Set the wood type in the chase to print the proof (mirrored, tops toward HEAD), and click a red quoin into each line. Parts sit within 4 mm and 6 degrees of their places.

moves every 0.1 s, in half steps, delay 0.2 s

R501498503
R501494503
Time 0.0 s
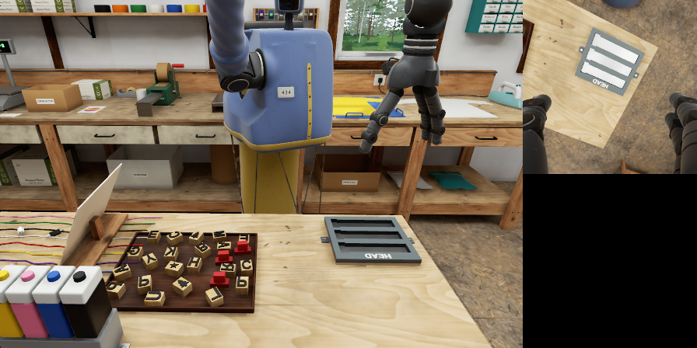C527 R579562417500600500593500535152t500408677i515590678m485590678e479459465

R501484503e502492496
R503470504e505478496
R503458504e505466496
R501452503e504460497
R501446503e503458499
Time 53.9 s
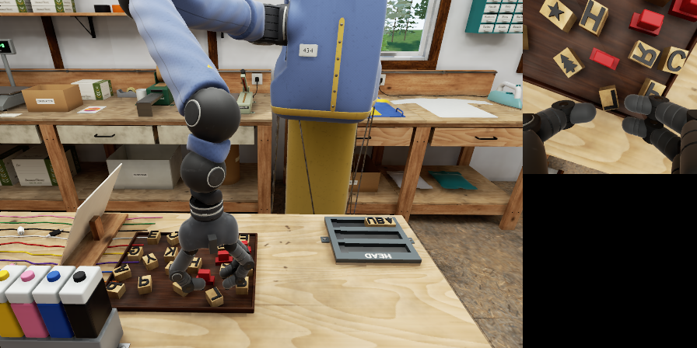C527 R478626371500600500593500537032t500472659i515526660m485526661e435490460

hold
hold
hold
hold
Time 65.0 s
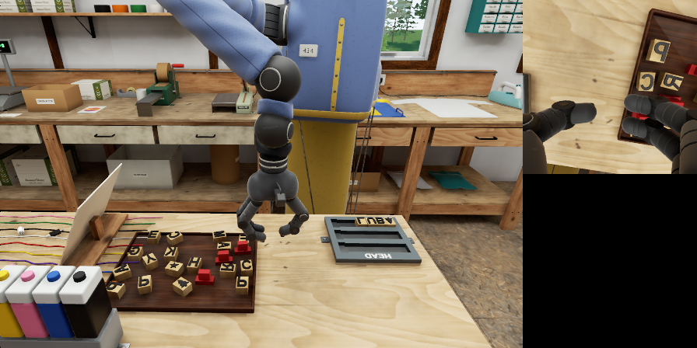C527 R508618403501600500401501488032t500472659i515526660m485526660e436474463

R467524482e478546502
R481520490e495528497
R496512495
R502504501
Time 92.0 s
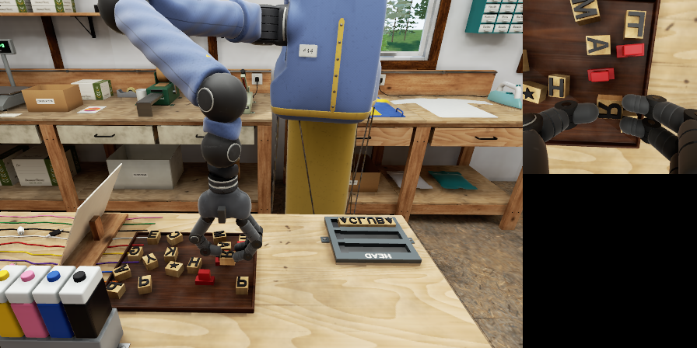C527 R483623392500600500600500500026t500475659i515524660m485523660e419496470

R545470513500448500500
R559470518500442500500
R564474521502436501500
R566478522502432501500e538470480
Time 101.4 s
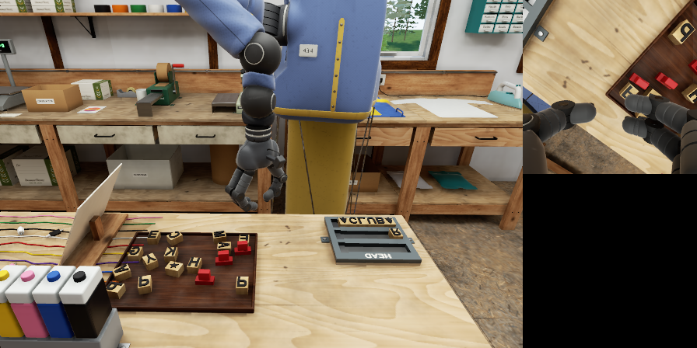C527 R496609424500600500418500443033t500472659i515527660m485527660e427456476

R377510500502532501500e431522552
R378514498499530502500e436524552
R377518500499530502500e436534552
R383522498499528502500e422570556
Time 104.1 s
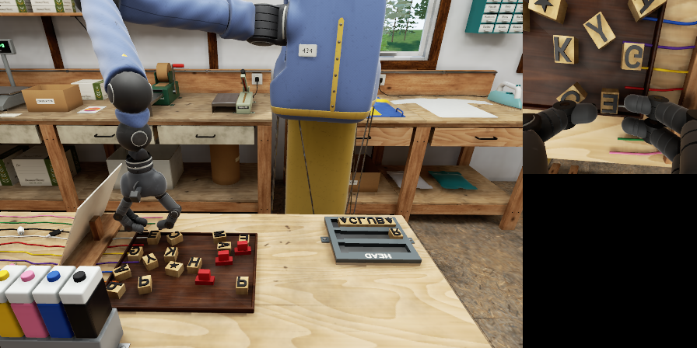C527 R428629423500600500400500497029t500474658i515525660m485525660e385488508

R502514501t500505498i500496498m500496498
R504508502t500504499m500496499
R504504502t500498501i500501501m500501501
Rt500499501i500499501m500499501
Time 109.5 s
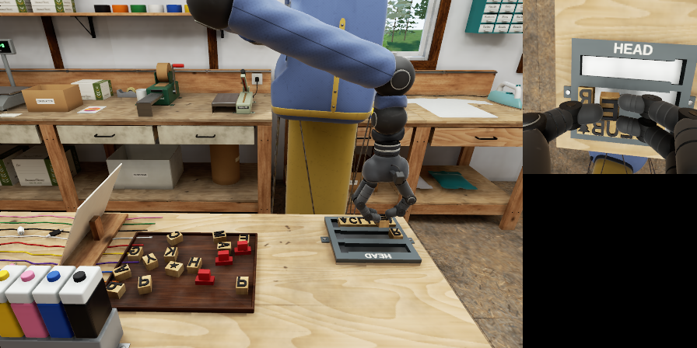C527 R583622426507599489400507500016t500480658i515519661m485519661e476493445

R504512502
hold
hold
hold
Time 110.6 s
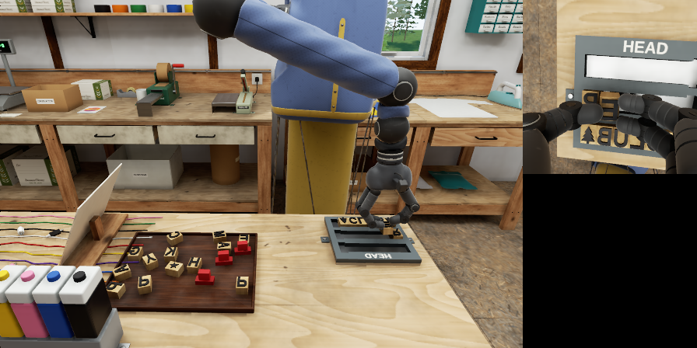C527 R585626426508599488400508500016t500480658i515519661m485519661e480497444

R505506503501502510500e537492495
R506508501502502513500
R506508501500502509500
R504510502
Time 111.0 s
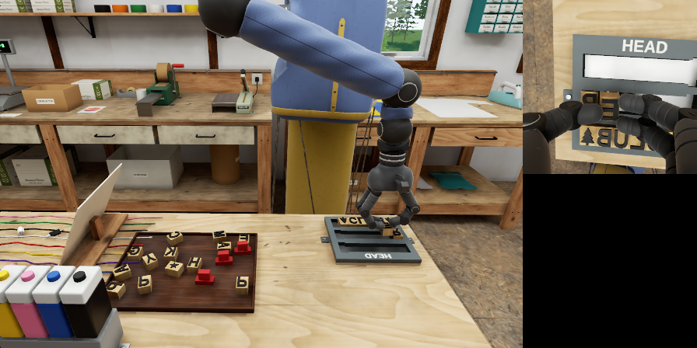C527 R585628426504599489400504501016t500480658i515519661m485519661e483497443

R501508503
R501502503
R502500505
R503500506502500501500
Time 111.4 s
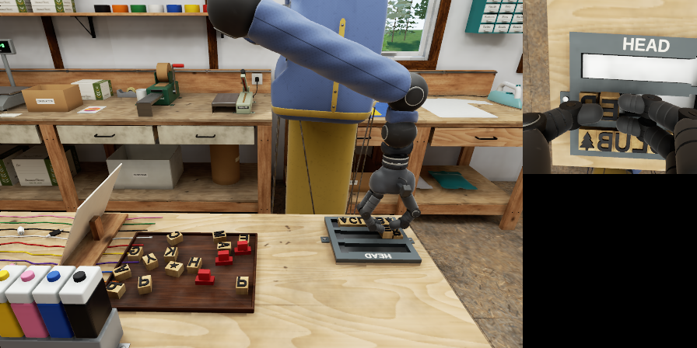C527 R586630426502599489400502502016t500480658i515519661m485519661e487497443

R503500504507500499500
R503502499512500499500
R501504498513500500500
R502506496513500500500
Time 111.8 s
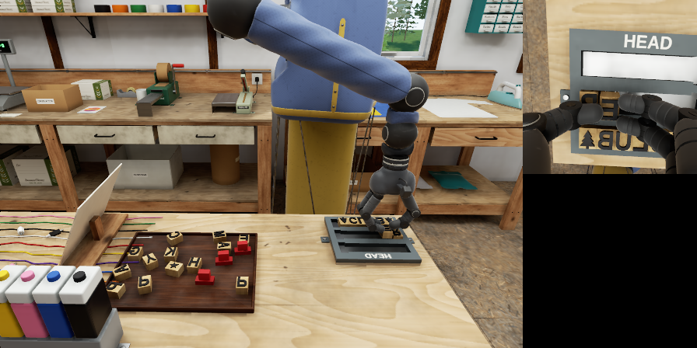C527 R586630427502600492400502502016t500480658i515519661m485519662e487498442

R504504497510500499500
R505502498505500498500
R507500499502500501500
R509498500
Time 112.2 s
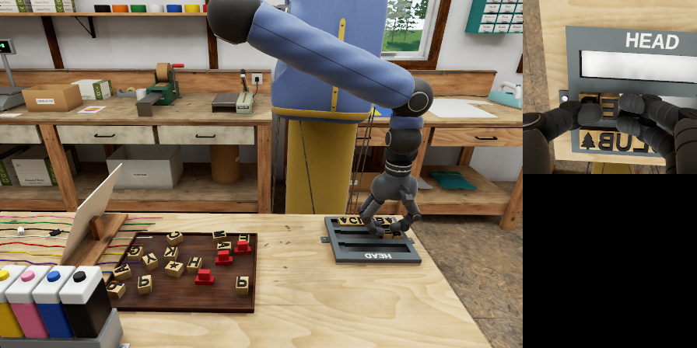C527 R586631426502600500400502502016t500480658i515519661m485519662e487500442

R506498501
R506498501500500500500t500505498i500496498m500496498
Rt500501499i500498499m500498499
Rt500499500i500501500m500501500
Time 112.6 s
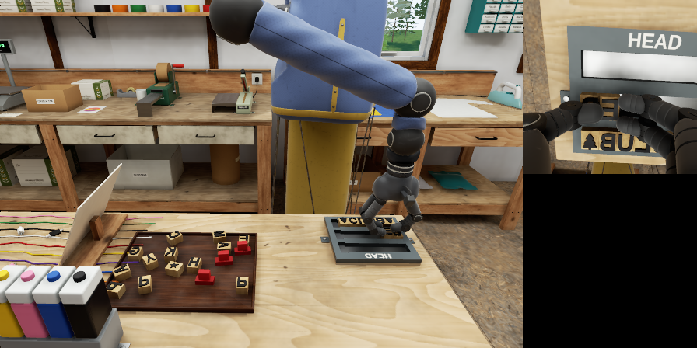C527 R587632426502600501400502502016t500481658i515519661m485519662e488500442

Rt500497500i500502500m500502500
Rt500496500i500504500m500503500
Rm500503500
Rt500498500m500503500
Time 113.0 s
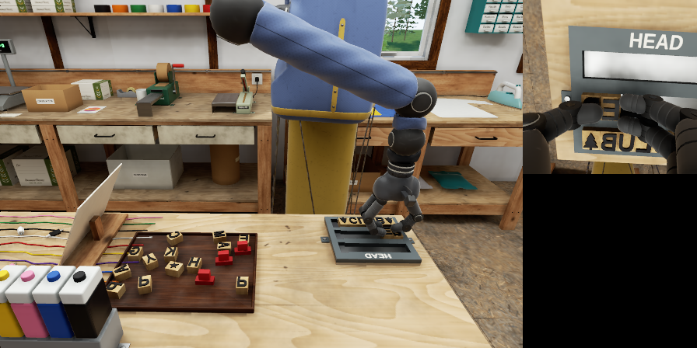C527 R587632426502600501400502502020t500479658i515521661m485521662e489500442

Ri500500499m500501499
hold
hold
Rm500499499
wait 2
R497486501500508500500t500496501i500504500m500504500
R492472498500518500500
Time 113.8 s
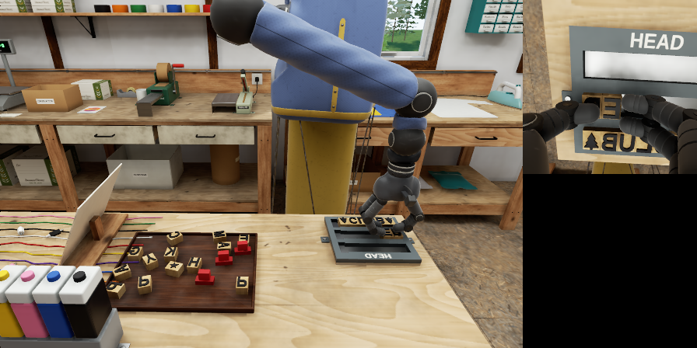C527 R587632426502600501400502502024t500476658i515523660m485523660e489500442

R474456493500530500500
R452448488501538503500t500498500
R425446480501546503500
R402450472499552502500e409470521
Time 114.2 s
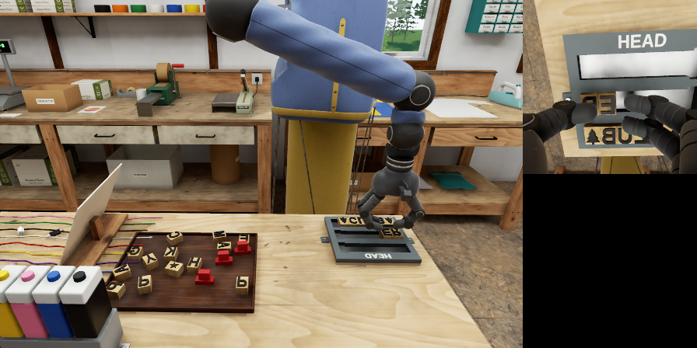C527 R585626425502600501401502515031t500473659i515526660m485526660e485498443

R384456467499558502500e410444529
R379464467501562503500e408454532
R379470464501566503500e402484534
R380478465501570503500e404502535
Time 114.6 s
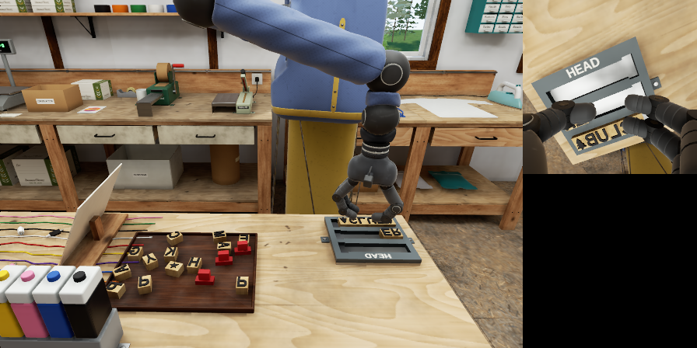C527 R564616419501600500414501550032t500472659i515527660m485527660e467490447

R379482464501574503500e411488538
R379486464499574502500e424470541
R379486464499576502500e426484540
R378488466501578503500e424504541
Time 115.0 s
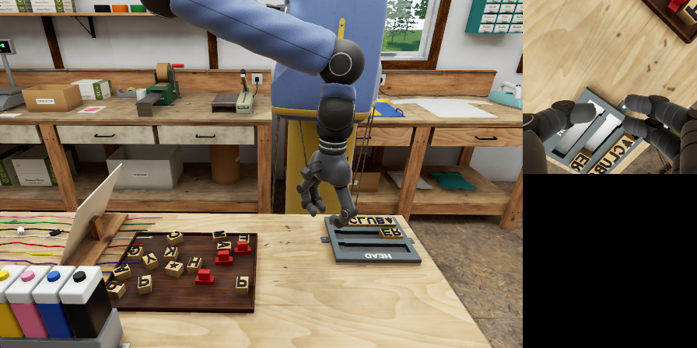C527 R537611411501600500451500587032t500472659i515527660m485527660e446486455

R376492465501578503500e426518540
R377494463499578502500e431520540
R377498463499580502500e441508538
R378500466499578502500e454492534
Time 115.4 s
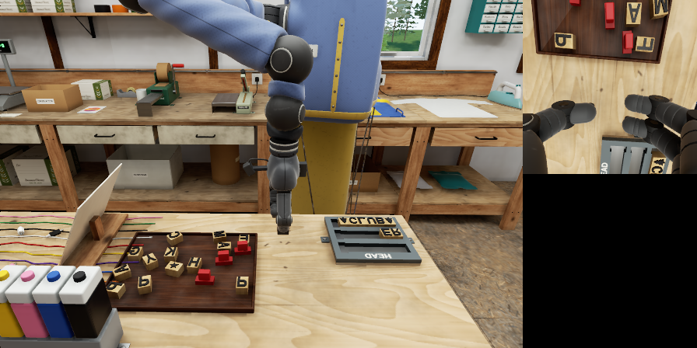C527 R510609403500600500506500600032t500472659i515527660m485527660e429485465

R379500464499576502500e458500532
R379500464499574502500e456518531
R376508465499574502500e461530527
R376510465499570502500e463530526
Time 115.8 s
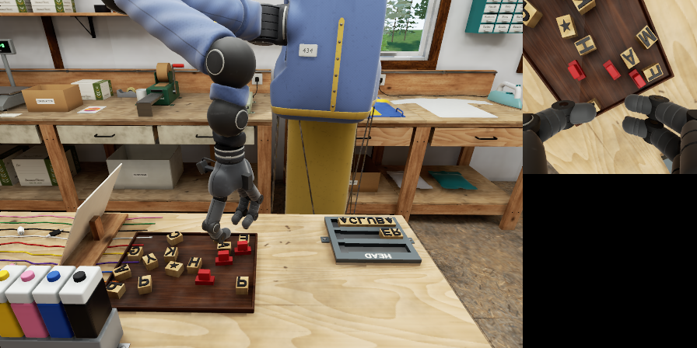C527 R483609394501600500561499579032t500472659i515527660m485527660e417485473

R378514466499566502500e472534519
R380516465499564502500e480534512
R384520467498558504500
R388524467498554504500
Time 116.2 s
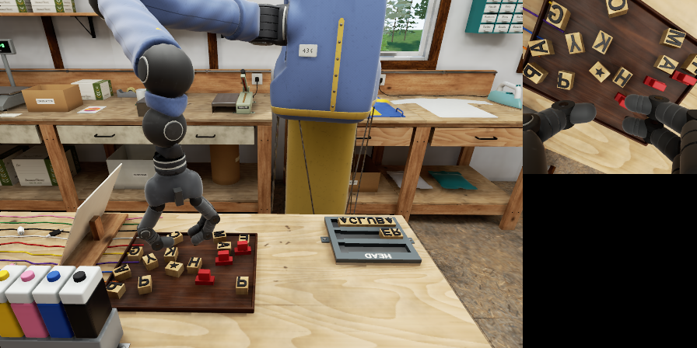C527 R459611387501600500590499543032t500472659i515527660m485527660e409490479

R404532471499548502500
R422532476499542502500
R447534485498530504500
R467532489498518504500
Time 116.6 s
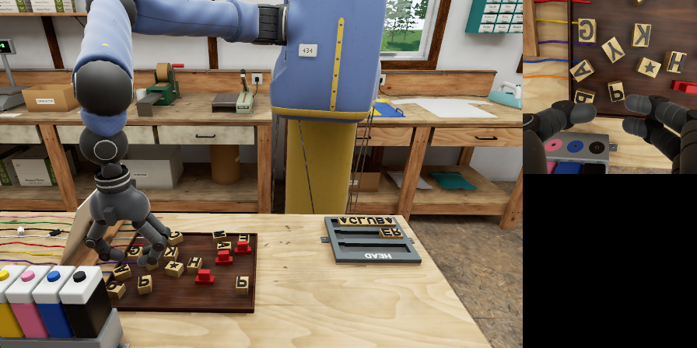C527 R434617380501600500600499501032t500472659i515527660m485527660e406498480

R485526494499508502500
R496514498
R502506501
hold
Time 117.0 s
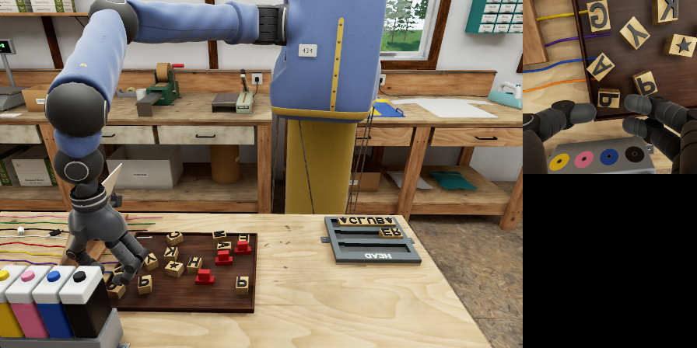C527 R422625376500600500598500480032t500472659i515527660m485527660e407504479

hold
hold
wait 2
R503494504
hold
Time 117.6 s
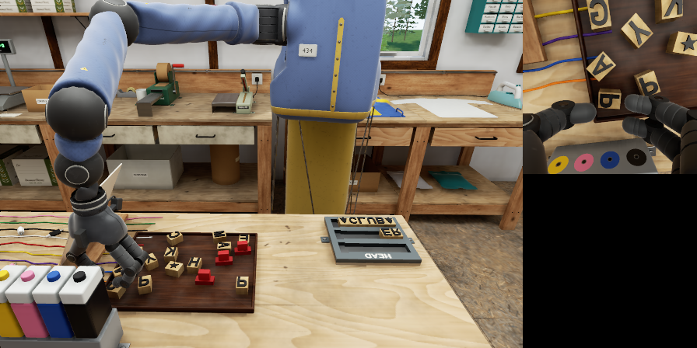C527 R422627376500600500598500481032t500472659i515527660m485527660e407505479

hold
hold
R504506502
R504516502
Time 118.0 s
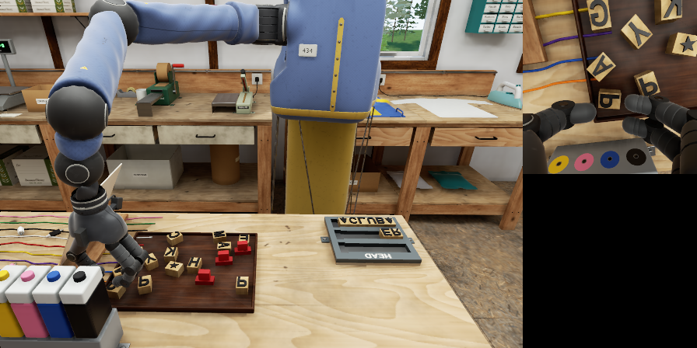C527 R422626376500600500598500481032t500472659i515527660m485527660e407505479

R504522502
R504520502
R504516502e510510490
R504512502e508508489
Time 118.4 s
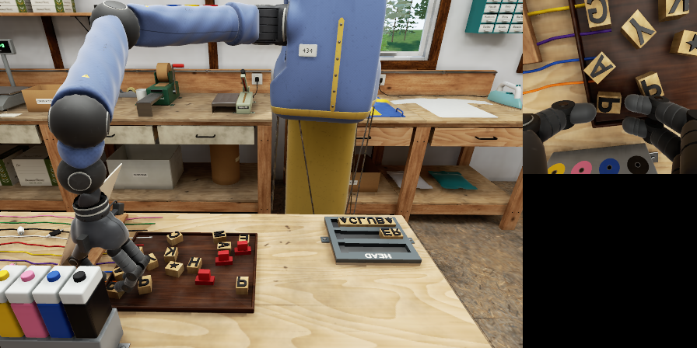C527 R422630376500600500598500481032t500472659i515527660m485527660e407507479

R502506501
R501502503
hold
Rt500505500i500496500m500495500
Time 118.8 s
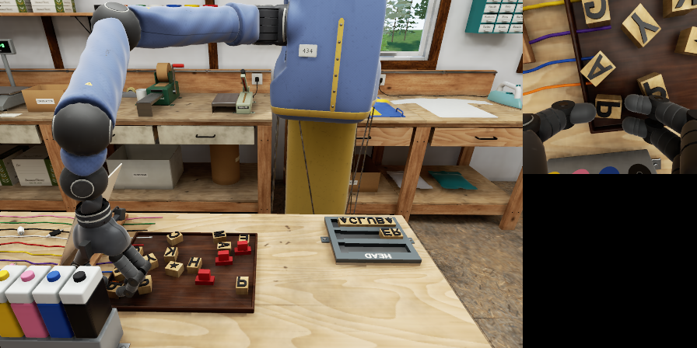C527 R422633376500600500598500481032t500472659i515527660m485527660e408508478

Rt500506500i500495500
Ri500495500m500495500
Rt500499500i500499500m500499500
Rt500501498i500498498m500497498
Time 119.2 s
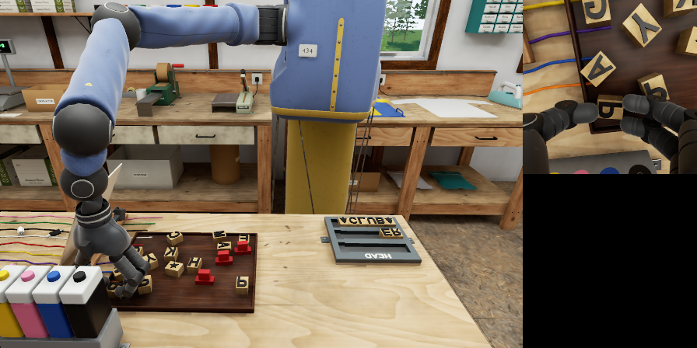C527 R422633376500600500598500481026t500475659i515524661m485524661e408508478

Rt500504497i500496498m500496498
Rt500506497i500496498m500495498
R502492501
R502486501t500507497i500495498
R504476502m500494498
R503466504
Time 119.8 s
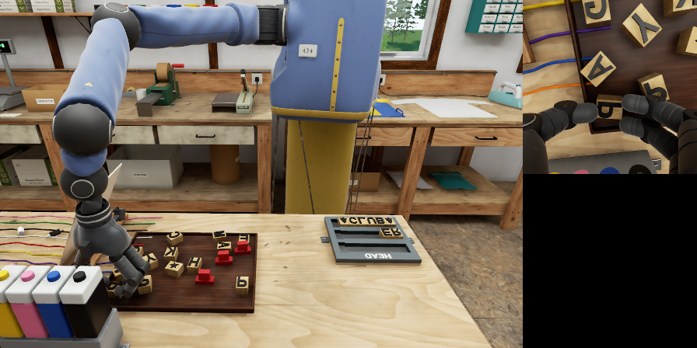C527 R422633376500600500598500481026t500474659i515523660m485523660e408508478

R502460501
R502460501
R504474502
hold
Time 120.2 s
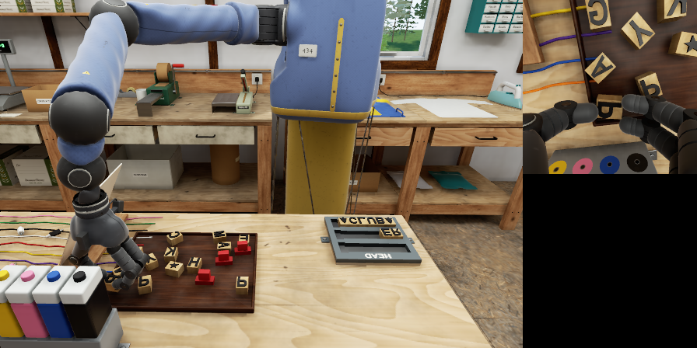C527 R422627376500600500598500481026t500475659i515523660m485523660e407505479

hold
hold
R508484502500496500500
R513470505500492500500
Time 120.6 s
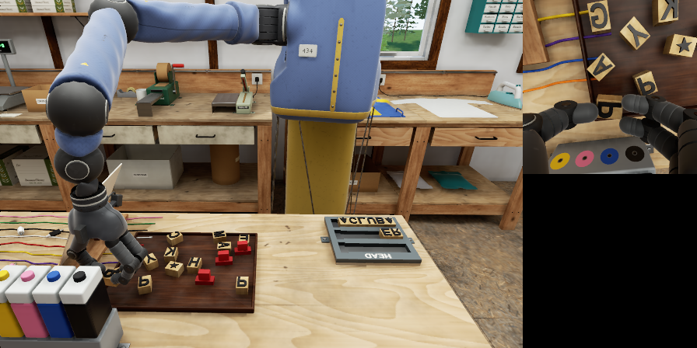C527 R422625376500600500598500481026t500475659i515523660m485523660e407503479

R533460511500486500500
R554456518500480500500
R582456526500474500500
R601458532500472500500e510468494
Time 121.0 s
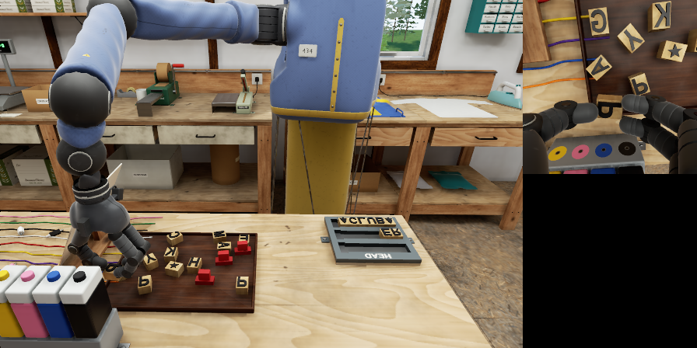C527 R425620377500600500599500486026t500475659i515523660m485523660e406500480

R614466537502470501500e520454488
R618472539502466501500e527450483
R622478539501464498500e528464481
R621482538501464498500
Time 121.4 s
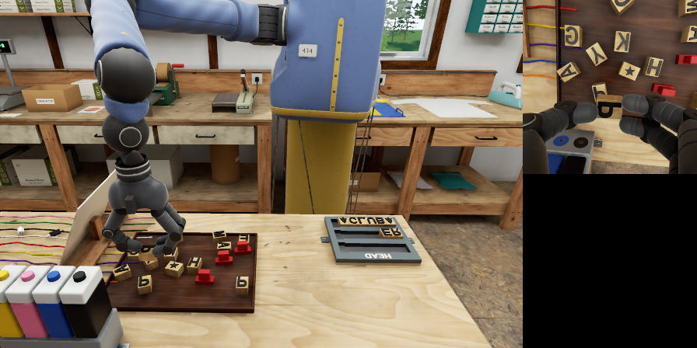C527 R445612383499600499600501507026t500475659i515523660m485523660e407491480

R619484537501462498500
R621488538503460499500
R622490539503458499500e542486468
R622492539501458498500e549488465
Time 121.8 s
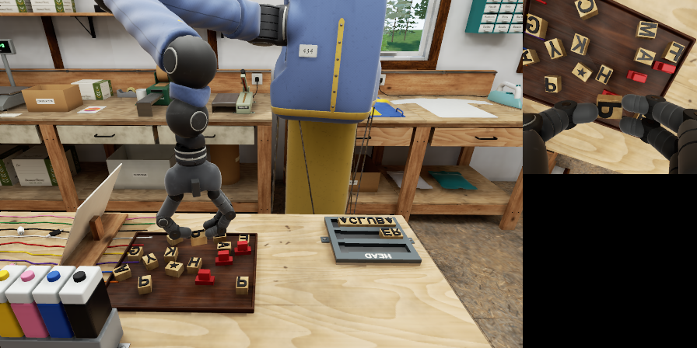C527 R470608392499600499594501534026t500475659i515523660m485523660e413485477

R621494538501458498500e548490467
R621498538501458498500e554496463
R621500538501460498500e557498462
R621502540500460500500
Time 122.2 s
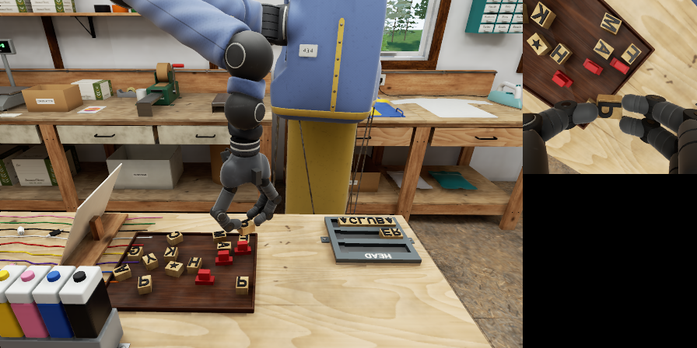C527 R496607400499600499579501562026t500475659i515523660m485523660e423481469

R621502540498458499500
R622506539496460500500
R621508538494462499500e572502464
R620512539494462499500e576504464
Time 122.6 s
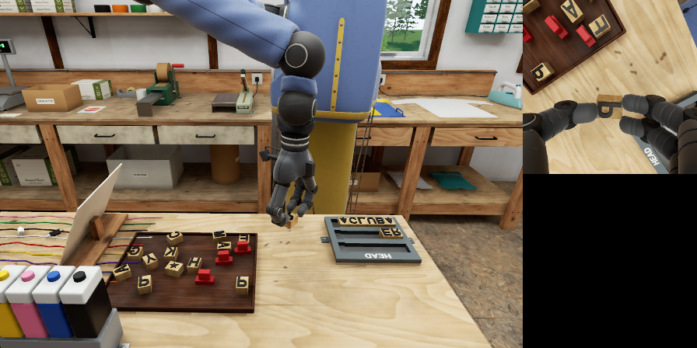C527 R519608407499600499559501580026t500475659i515523660m485523660e437480461

R618514539491464500500e580506466
R618520539491468500500e587512465
R614524537492470502500e583534465
R609528534492472502500
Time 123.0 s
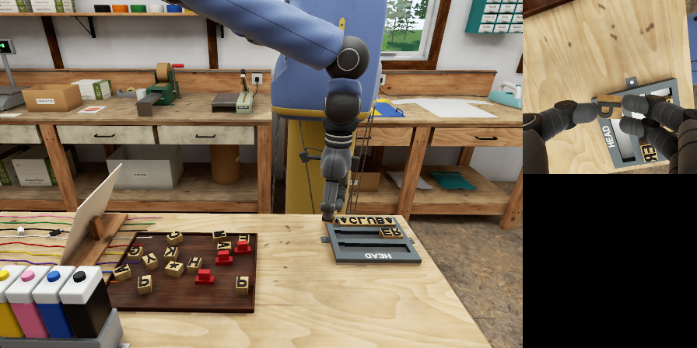C527 R548611416500600493531506595026t500475659i515523660m485523660e455480453

R594536532493474501500
R577536526493478501500
R553538520496484500500
R535534512497490501500
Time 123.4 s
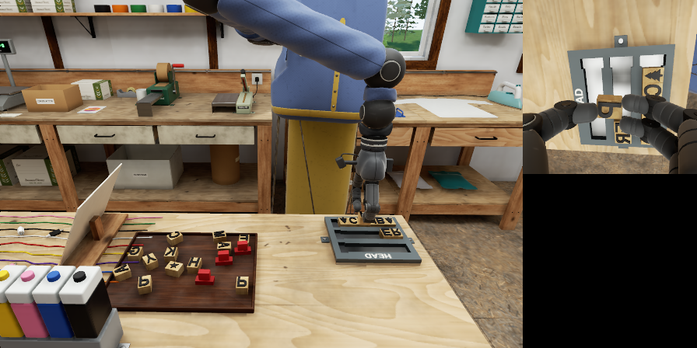C527 R571618423500599488510512599026t500475659i515523660m485523660e474486446

R518526505
R509516505500498500500
R503506504
hold
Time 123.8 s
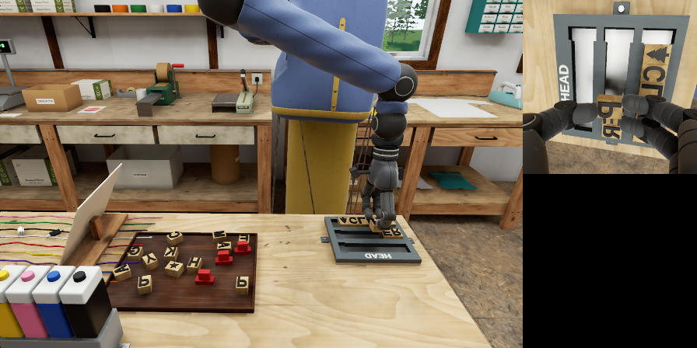C527 R579625426501599486502514599026t500475659i515523660m485523660e482491444

R502498501498500499500
hold
hold
hold
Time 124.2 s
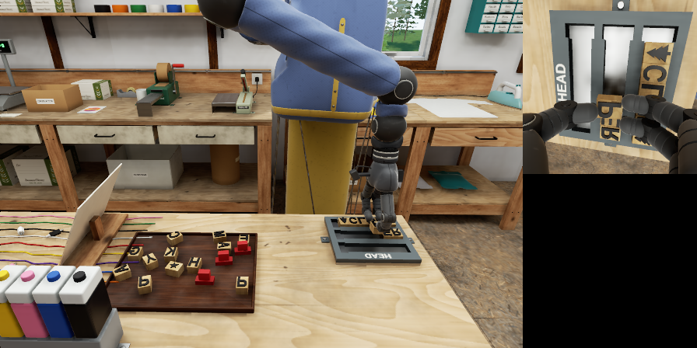C527 R579626426501599485501515599026t500475659i515523660m485523660e482492444

hold
hold
R502500501
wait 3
R501500503502500501500
R503504504
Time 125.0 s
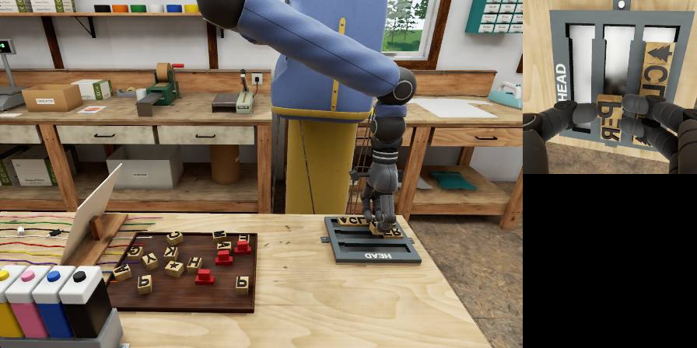C527 R579627426501599485501515599026t500475659i515523660m485523660e482492444

R503508504504498502500
R503510504
R504510502
R504508502
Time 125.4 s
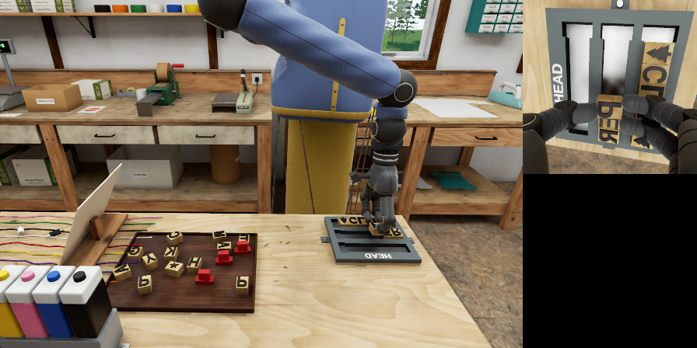C527 R579628426500599487500513599026t500475659i515523660m485523660e483493443

R502506501
R501502503
R502500505
R502500505502500501500
